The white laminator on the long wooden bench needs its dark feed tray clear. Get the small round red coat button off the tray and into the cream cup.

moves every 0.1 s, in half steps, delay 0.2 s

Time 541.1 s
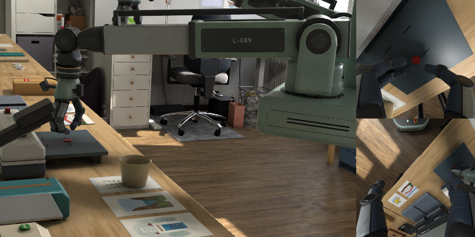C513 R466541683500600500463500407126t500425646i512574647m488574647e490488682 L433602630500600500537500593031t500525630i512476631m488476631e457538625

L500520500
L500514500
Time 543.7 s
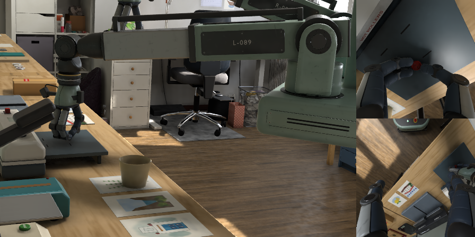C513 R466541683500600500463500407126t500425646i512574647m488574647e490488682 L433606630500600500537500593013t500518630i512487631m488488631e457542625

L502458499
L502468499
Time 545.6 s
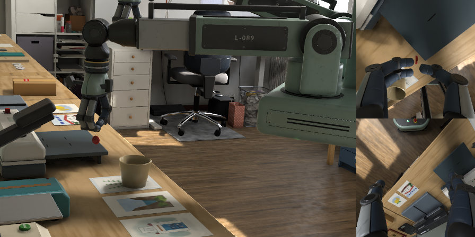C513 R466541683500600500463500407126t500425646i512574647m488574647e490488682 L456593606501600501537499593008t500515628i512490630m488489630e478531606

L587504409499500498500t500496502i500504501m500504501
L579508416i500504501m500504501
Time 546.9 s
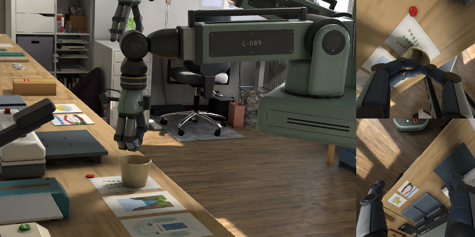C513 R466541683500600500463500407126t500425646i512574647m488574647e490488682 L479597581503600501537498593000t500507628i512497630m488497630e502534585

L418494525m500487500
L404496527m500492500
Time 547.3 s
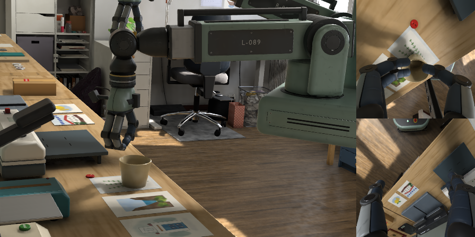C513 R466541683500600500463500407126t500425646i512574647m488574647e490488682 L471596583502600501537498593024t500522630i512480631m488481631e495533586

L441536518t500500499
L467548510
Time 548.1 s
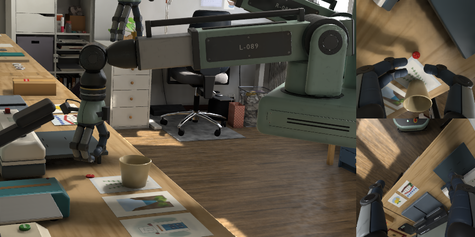C513 R466541683500600500463500407126t500425646i512574647m488574647e490488682 L455607587501600500537500593029t500524629i512477631m488477631e479542590

hold
hold
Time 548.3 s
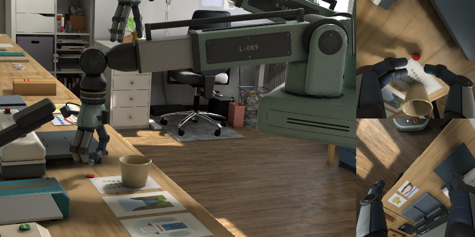C513 R466541683500600500463500407126t500425646i512574647m488574647e490488682 L455608587500600500537500593029t500524629i512477631m488477631e479543590

hold
L501506502
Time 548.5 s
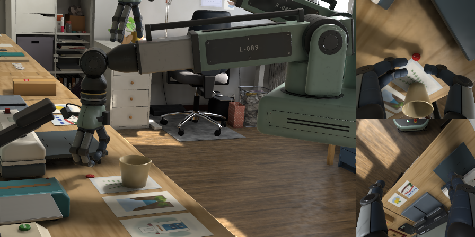C513 R466541683500600500463500407126t500425646i512574647m488574647e490488682 L455609587500600500537500593029t500524629i512477631m488477631e480544590

L499514502
L499526502
L499534502
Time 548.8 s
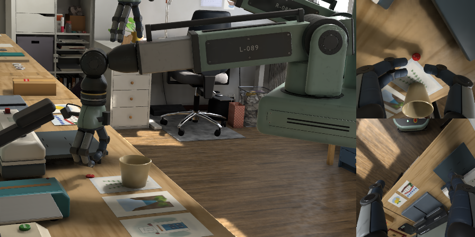C513 R466541683500600500463500407126t500425646i512574647m488574647e490488682 L455609587500600500537500593029t500524629i512477631m488477631e480544589

L499536502
L501534502
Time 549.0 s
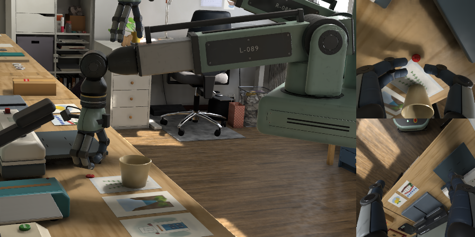C513 R466541683500600500463500407126t500425646i512574647m488574647e490488682 L455611587500600500537500593029t500524629i512477631m488477631e480545590

L501528502
L500520500
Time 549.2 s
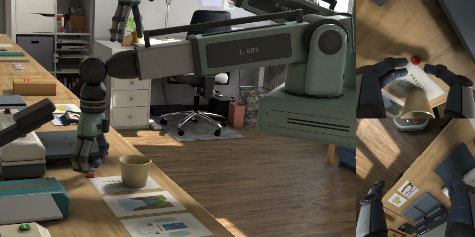C513 R466541683500600500463500407126t500425646i512574647m488574647e490488682 L455614588500600500537500593029t500524629i512477631m488477631e479548590

L500514500
L500510500
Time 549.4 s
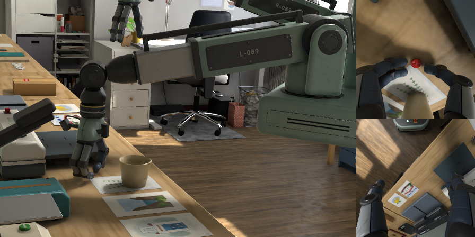C513 R466541683500600500463500407126t500425646i512574647m488574647e490488682 L455617588500600500537500593029t500524629i512477631m488477631e479550590

hold
hold
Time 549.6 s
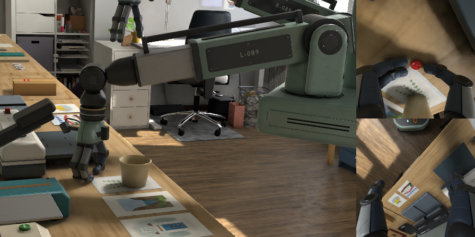C513 R466541683500600500463500407126t500425646i512574647m488574647e490487682 L455618588500600500537500593029t500524629i512478630m488478630e479551590

L501504502t500495501i500504501m500503502
hold
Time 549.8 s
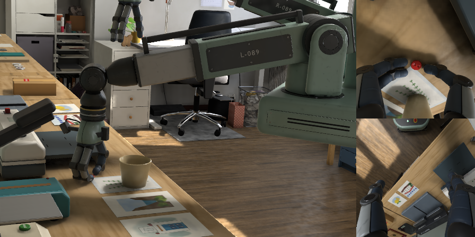C513 R466541683500600500463500407126t500425646i512574647m488574647e490488682 L455618588500600500537500593028t500524629i512478630m488478629e479551590

Li500504501m500504502
Lt500497500i500505500m500504501
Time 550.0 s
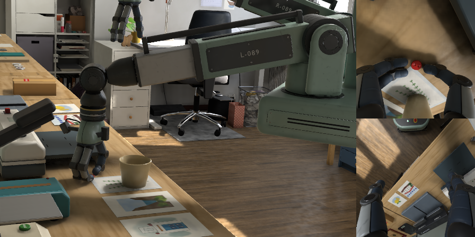C513 R466541683500600500463500407126t500425646i512574647m488574647e490488682 L455618588500600500537500593025t500522629i512479630m488479629e479551590

Li500505500m500504501
Lt500497500i500505500m500504501
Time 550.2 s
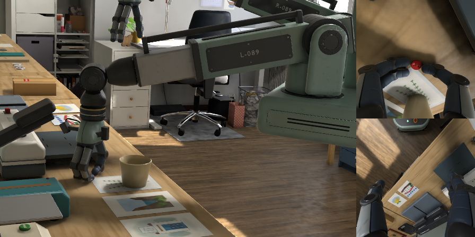C513 R466541683500600500463500407126t500425646i512574647m488574647e490488682 L455618588500600500537500593020t500519629i512482630m488482630e479551590

Lt500497500i500504500m500504501
Lt500502500i500499500m500504501
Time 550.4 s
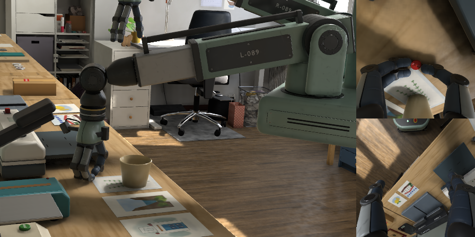C513 R466541683500600500463500407126t500425646i512574647m488574647e490488682 L455618588500600500537500593016t500518629i512485630m488484629e479551590

Lm500504501
Lm500504501
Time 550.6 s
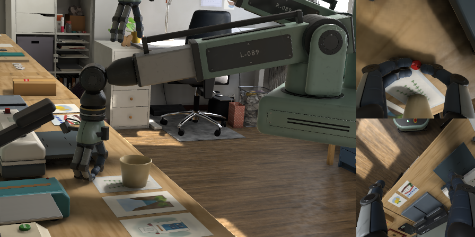C513 R466541683500600500463500407126t500425646i512574647m488574647e490488682 L455618588500600500537500593014t500517629i512486630m488486630e479551590

Lt500501501
L502502501i500499501m500503502
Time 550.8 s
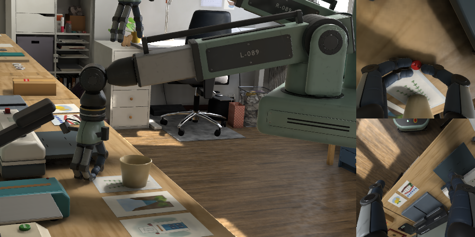C513 R466541683500600500463500407126t500425646i512574647m488574647e490488682 L455618588500600500537500593014t500519629i512485630m488489629e479551590

L502494501m500503502
L502488501t500498500m500499501
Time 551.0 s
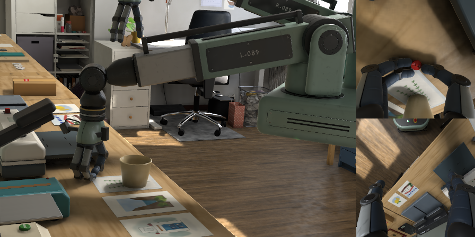C513 R466541683500600500463500407126t500425646i512574647m488574647e490488682 L455618588500600500537500593013t500519629i512485630m488491629e479551590

L501478502t500495499i500502500m500500499
L500470500t500494498i500503499m500501499
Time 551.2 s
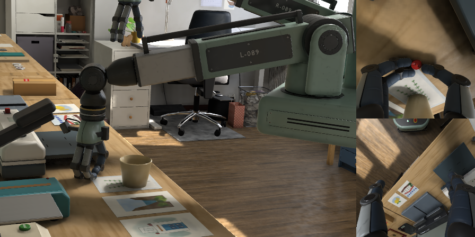C513 R466541683500600500463500407126t500425646i512574647m488574647e490488682 L455618588500600500537500593013t500519629i512485630m488493630e479551590

L500462500t500496499i500503499
L500456500t500496501i500505500m500503501
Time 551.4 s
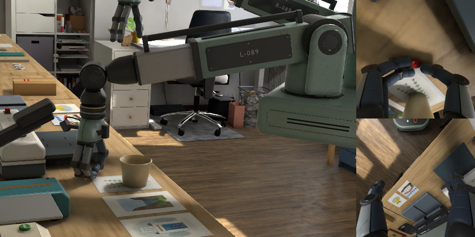C513 R466541683500600500463500407126t500425646i512574647m488574647e490488682 L455616588500600500537500593010t500516629i512485630m488492630e479550590

L500456500t500496502i500504501m500503502
L501462502i500504501m500503501
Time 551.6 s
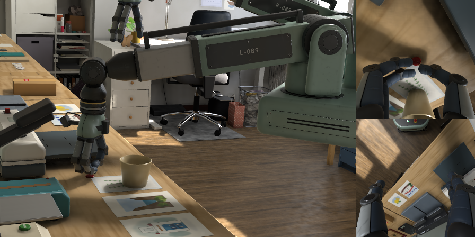C513 R466541683500600500463500407126t500425646i512574647m488574647e490487682 L455614588500600500537500593007t500514628i512487630m488493629e479548590

L501474502t500496500i500505500
Lt500495500i500505500
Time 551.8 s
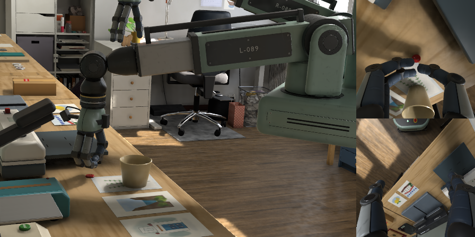C513 R466541683500600500463500407126t500425646i512574647m488574647e490487682 L455610588500600500537500593001t500511629i512490631m488495631e479545590

L500494500t500498500i500502500
Lt500499499i500501499m500502499
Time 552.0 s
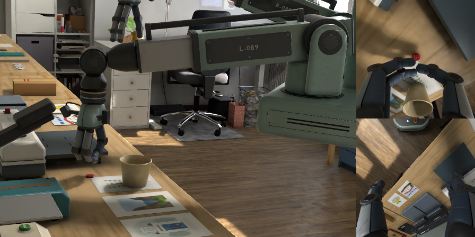C513 R466541683500600500463500407126t500425646i512574647m488574647e490487682 L455608588500600500537500593000t500509630i512493631m488496631e480543590

Lt500498498i500502499
Li500502499
L501500502t500499499i500500499m500500499
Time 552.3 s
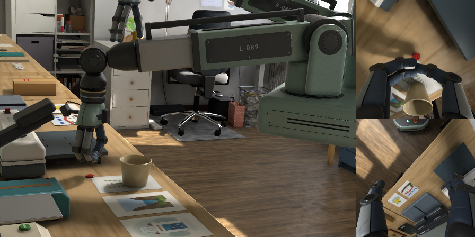C513 R466541683500600500463500407126t500425646i512574647m488574647e490488682 L455607588500600500537500593000t500507629i512495630m488497630e479543590

L501506502t500507500i500492500m500492500
L501516502t500514501i500486501m500486500
L501528502t500516502i500484501m500482501
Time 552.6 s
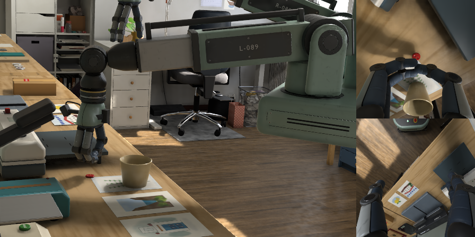C513 R466541683500600500463500407126t500425646i512574647m488574647e490488682 L455608588500600500537500593000t500507628i512495629m488496630e479543590

L501536502
L501538502
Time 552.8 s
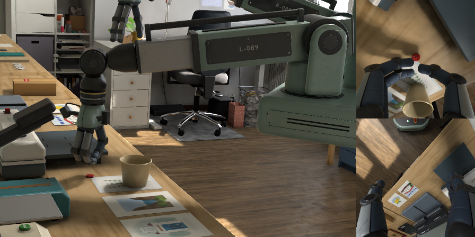C513 R466541683500600500463500407126t500425646i512574647m488574647e490488682 L455609588500600500537500593011t500516629i512486630m488488630e479543590

L500534500
L500530500t500500499
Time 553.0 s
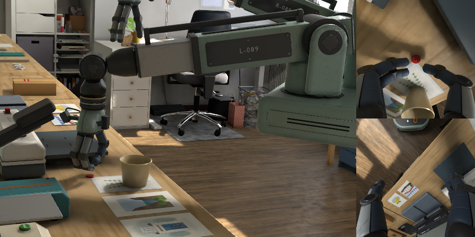C513 R466541683500600500463500407126t500425646i512574647m488574647e490488682 L455611588500600500537500593024t500522630i512480630m488480631e479546590

L500524500t500500499
L500520500
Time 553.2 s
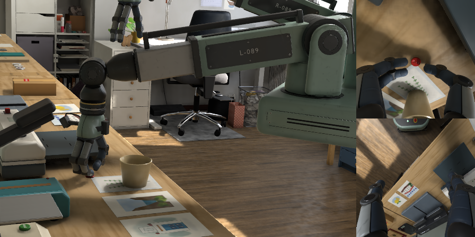C513 R466541683500600500463500407126t500425646i512574647m488574647e490488682 L455615588500600500537500593029t500524630i512478630m488478631e479548590

L501514502
L502510501
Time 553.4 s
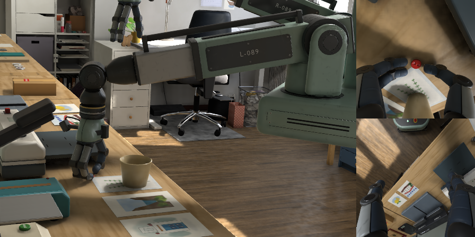C513 R466541683500600500463500407126t500425646i512574647m488574647e490488682 L455617588500600500537500593029t500524629i512478630m488477631e479550590

hold
L502508501
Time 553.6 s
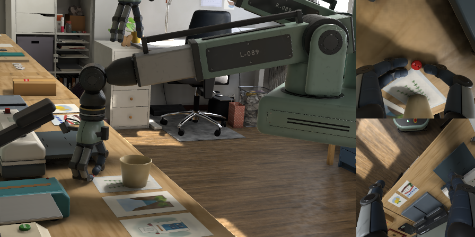C513 R466541683500600500463500407126t500425646i512574647m488574647e490487682 L455618588500600500537500593028t500524629i512478630m488478630e479551590

Lt500500501
Li500499501m500499502
hold
Lm500499503
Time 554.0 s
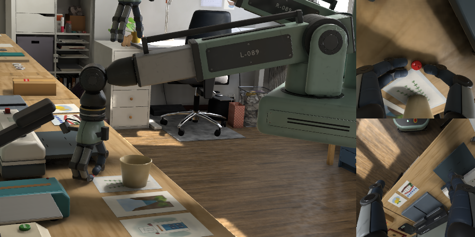C513 R466541683500600500463500407126t500425646i512574647m488574647e490488682 L455618588500600500537500593028t500524629i512478630m488478629e479551590

Lt500496501i500504501m500503502
L501506502
L501504502t500496500m500504501
Lt500497500i500504500m500504501
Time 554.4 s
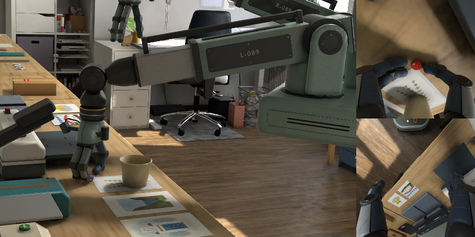C513 R466541683500600500463500407126t500425646i512574647m488574647e490488682 L455618588500600500537500593028t500523629i512478630m488478629e479551590

Li500504500m500504501
Lt500498500i500504500m500504501
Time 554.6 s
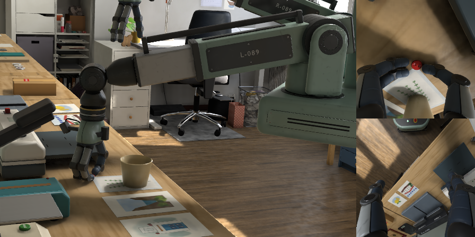C513 R466541683500600500463500407126t500425646i512574647m488574647e490488682 L455618588500600500537500593022t500520629i512480630m488481629e479551590

Lt500503501i500504501m500504502
Li500504501m500504501
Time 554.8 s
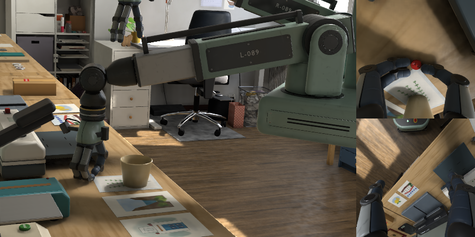C513 R466541683500600500463500407126t500425646i512574647m488574647e490488682 L455618588500600500537500593018t500518629i512483630m488484629e479551590

Li500504501m500504501
Li500504501m500504501
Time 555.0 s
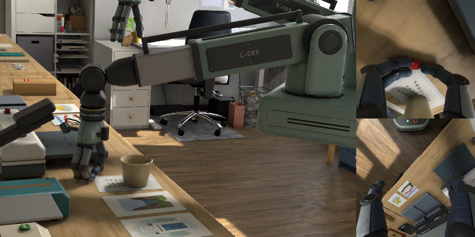C513 R466541683500600500463500407126t500425646i512574647m488574647e490488682 L455618588500600500537500593015t500518629i512485630m488486629e479551590

Li500500501m500504501
Lm500504501
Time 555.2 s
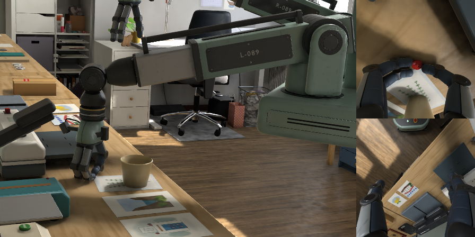C513 R466541683500600500463500407126t500425646i512574647m488574647e490488682 L454618588500600500537500593015t500520629i512487630m488489630e479551590

L502502501m500504500
L502496501t500497500i500501500m500499501
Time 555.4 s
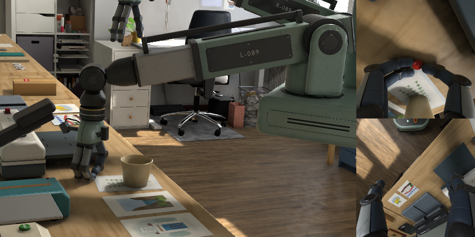C513 R466541683500600500463500407126t500425646i512574647m488574647e490488682 L454618588500600500537500593014t500521629i512488630m488491630e479551590

L502488501t500495499i500502499m500499500
L501480502i500503499m500499500
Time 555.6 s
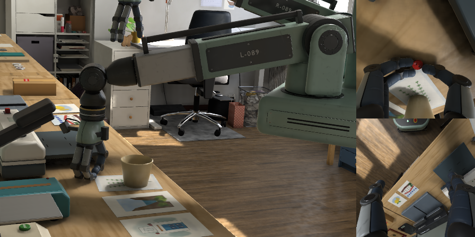C513 R466541683500600500463500407126t500425646i512574647m488574647e490488682 L455618588500600500537500593012t500521629i512488630m488494630e479551590

L501470502t500495499i500504499m500502499
L501462502i500505498
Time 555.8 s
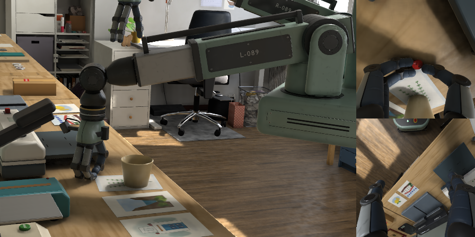C513 R466541683500600500463500407126t500425646i512574647m488574647e490488682 L455618588500600500537500593011t500519629i512488630m488493630e479551590

L500456500i500506498
L500456500
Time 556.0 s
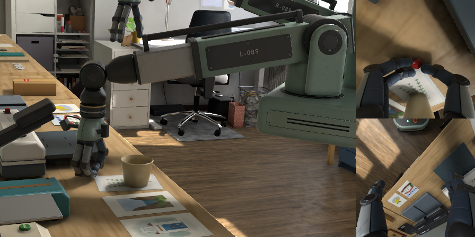C513 R466541683500600500463500407126t500425646i512574647m488574647e490488682 L455616588500600500537500593011t500518629i512487631m488493630e479549590

L500462500
L500472500
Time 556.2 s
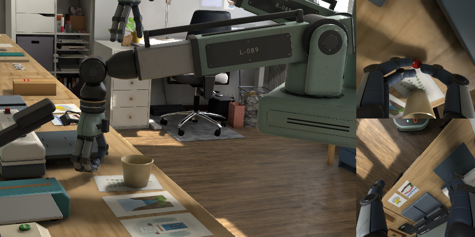C513 R466541683500600500463500407126t500425646i512574647m488574647e490487682 L455613588500600500537500593010t500518630i512487631m488494629e479547590

hold
hold
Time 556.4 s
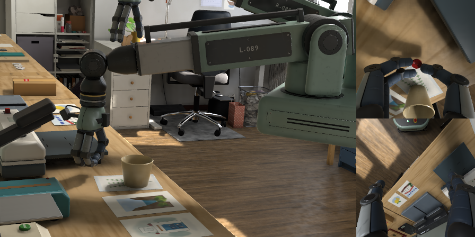C513 R466541683500600500463500407126t500425646i512574647m488574647e490487682 L455609588500600500537500593009t500518630i512487632m488495629e479544590

hold
hold
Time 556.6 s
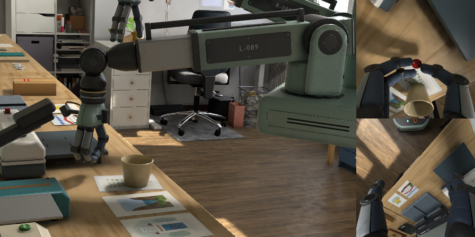C513 R466541683500600500463500407126t500425646i512574647m488574647e490487682 L455608588500600500537500593009t500518630i512487632m488495629e479543590

L502488501
L502474501
L504448501499500498500
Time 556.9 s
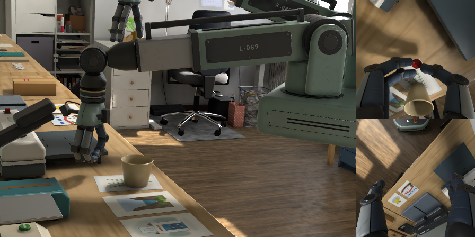C513 R466541683500600500463500407126t500425646i512574647m488574647e490488682 L455607588500600500537500593009t500518630i512487632m488495629e479542590

L513430496
L546432486
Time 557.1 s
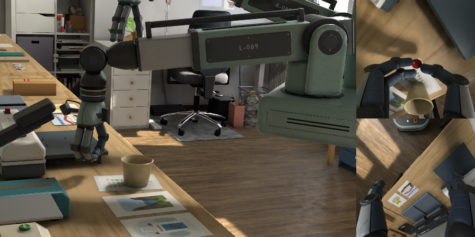C513 R466541683500600500463500407126t500425646i512574647m488574647e490488682 L455606588500600500537500593009t500518630i512487632m488495629e480541590

L580446474501500498500
L605472466
